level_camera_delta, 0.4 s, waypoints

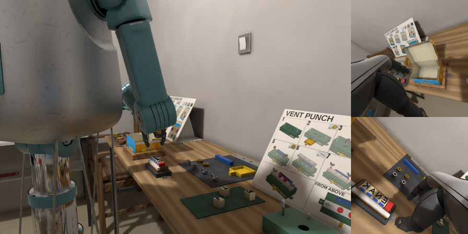R -84 233 949, 1 100 0, 92 0 39, 28, tips 15 17 124, 15 76 125, 6 44 74. L -276 29 1082, 0 100 0, -36 0 -93, 96, tips 15 12 123, 21 -106 124, 4 -106 125. Base. Camera 370, 0 14 99, 100 2 0

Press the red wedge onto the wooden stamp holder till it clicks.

done
